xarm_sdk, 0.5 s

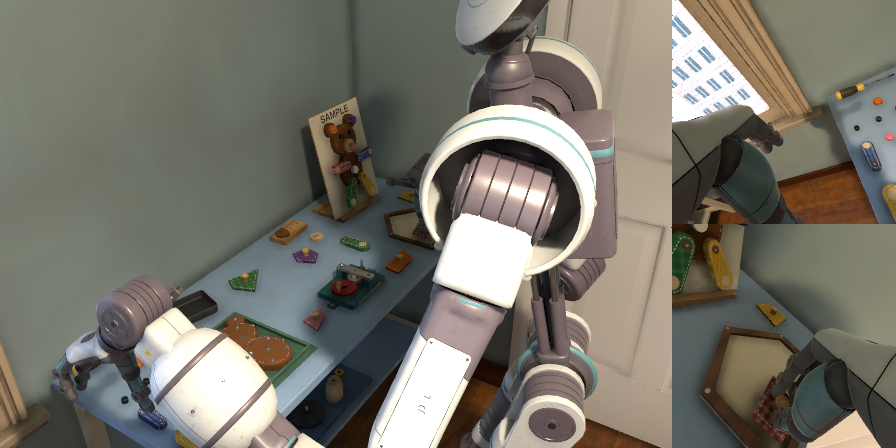R 321 -635 54, 1 0 -100, 4 -100 0, 8, tips 21 41 153, 34 73 155, 9 66 154. L 624 397 241, 0 0 -100, -100 0 0, 119, tips 21 13 152, 30 -130 154, 6 -130 154. Base. Camera -65 1046 1045, 32 -81 -50, -94 -34 -4
right.set_servo_cartesian([321.3, -634.8, 54.3, 179.9, -0.7, 2.0])
right.set_gripper_position(56)
right.move_thumb(21.3, 41.3, 153.2)
right.move_index(33.7, 73.2, 155.0)
right.move_middle(8.9, 65.9, 154.2)
left.set_servo_cartesian([624.4, 396.9, 240.6, 180.0, 0.0, -90.0])
left.set_gripper_position(850)
left.move_thumb(21.4, 13.5, 151.9)
left.move_index(30.0, -129.6, 153.6)
left.move_middle(5.8, -130.1, 154.5)
base.move(0.0, 0.0, 0.0)

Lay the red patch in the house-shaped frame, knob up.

right.set_servo_cartesian([314.2, -632.1, 48.5, 180.2, -0.2, 0.5])
right.set_gripper_position(0)
right.move_thumb(22.4, 49.7, 151.1)
right.move_index(32.9, 66.8, 152.9)
right.move_middle(8.8, 64.1, 153.3)
left.set_servo_cartesian([624.2, 396.7, 240.7, 180.0, 0.0, -90.0])
base.move(-0.1, 0.0, 0.0)
